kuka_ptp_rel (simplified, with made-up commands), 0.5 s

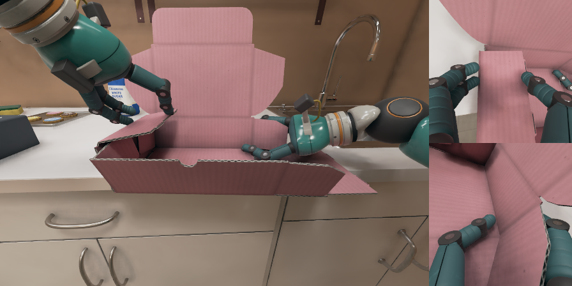R joints 29 34 -13 99 -93 53 -166, 522 -96 931, 42 85 -32, 85 -25 46, 24, tips 0 -16 144, 12 26 147, -12 25 146. L joints 88 65 -78 132 -136 67 3, 485 105 1011, 68 -23 -70, -16 -97 17, 61, tips 0 39 146, 12 -38 147, -12 -39 147. Torso joints 481. Base. Head -3 24. Camera 199 -4 1072, 92 -4 -40, -5 -100 0

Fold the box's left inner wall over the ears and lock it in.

R: PTP_REL {A1 0.03, A2 0.03, A3 0.03, A4 0.07, A5 -0.01, A6 0.00, A7 0.05}
R: GRIP(28.5)
L: PTP_REL {A1 -0.80, A2 -0.96, A3 -0.33, A4 -0.12, A5 -1.49, A6 0.37, A7 0.70}
L: GRIP(59.3)
L: SET_middle({middle_x 0.0, middle_y 1.3, middle_z -0.3})
